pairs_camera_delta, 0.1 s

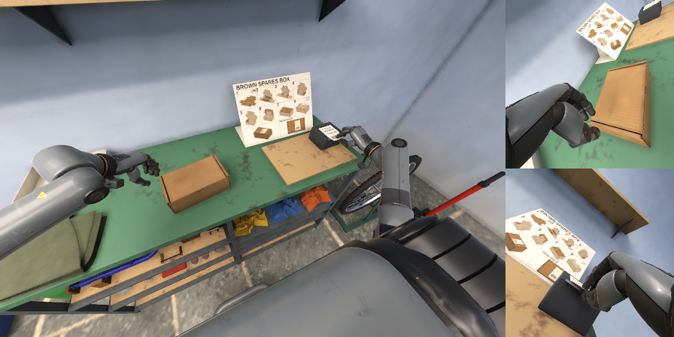R 411 -146 792, -31 -12 94, -26 -94 -21, 0, tips 17 37 123, 24 53 125, 6 53 125, -13 51 122. L -342 30 562, 2 58 81, -24 79 -56, 22, tips 17 -27 124, 25 -66 124, 6 -66 124, -14 -67 121. Base. Head -24 50. Camera 607, 0 -65 -76

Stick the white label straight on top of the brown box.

R: position x=+5 y=-5 z=-21 rotation rx=-0.4 ry=-0.1 rz=+0.1 thumb thumb_x=+1 thumb_y=+10 thumb_z=-2 index index_x=+0 index_y=-6 index_z=-2 middle middle_x=+0 middle_y=-4 middle_z=-2 ring ring_x=+0 ring_y=-4 ring_z=-2 | L: position x=+2 y=-2 z=+2 rotation rx=-0.3 ry=+0.7 rz=+0.8 grip=+9 thumb thumb_x=+0 thumb_y=+4 thumb_z=+0 index index_x=+1 index_y=-4 index_z=+0 middle middle_x=+0 middle_y=-4 middle_z=+0 ring ring_x=-1 ring_y=-4 ring_z=+0
